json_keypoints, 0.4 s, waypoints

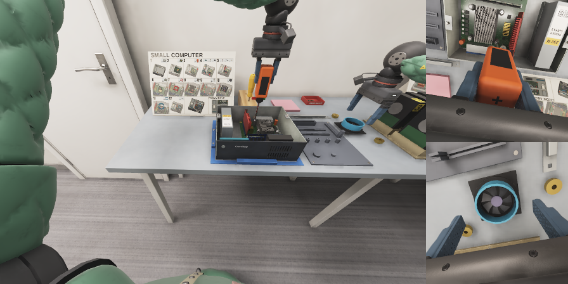R 752 -524 81, 0 0 -100, 99 12 0, 100. L 695 -93 220, 0 -1 -100, -4 100 -1, 42. Base. Camera 143 8 394, 74 11 -67, 15 -99 0
{"right": {"points": [751.9, -523.6, 200.6, 692.2, -531.0, 80.6, 811.4, -516.1, 80.5]}, "left": {"points": [695.9, -92.3, 340.5, 694.2, -62.1, 220.3, 696.8, -123.8, 220.6]}, "base": [0.0, 0.0, 0.000]}

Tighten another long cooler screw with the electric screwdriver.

{"right": {"points": [752.3, -523.9, 200.2, 692.6, -531.3, 80.2, 811.8, -516.3, 80.2]}, "left": {"points": [696.1, -96.2, 353.5, 695.0, -70.8, 233.4, 698.1, -122.2, 233.6]}}
